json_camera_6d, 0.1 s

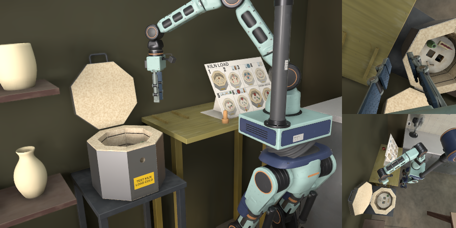R -57 -80 1340, 4 96 28, -25 28 -93, 40. Base. Camera 1370, -5 -96 -28
{"arm": {"position": [-0.057, -0.080, 1.340], "rotation": [0.967, 0.031, -0.255, -0.253, 0.282, -0.926], "gripper": 0.040}, "base": [0.000, 0.000, 0.000]}

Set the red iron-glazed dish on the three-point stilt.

{"arm": {"position": [-0.028, -0.095, 1.384], "rotation": [0.932, 0.063, -0.358, -0.361, 0.277, -0.891], "gripper": 0.040}, "base": [0.000, 0.000, 0.000]}
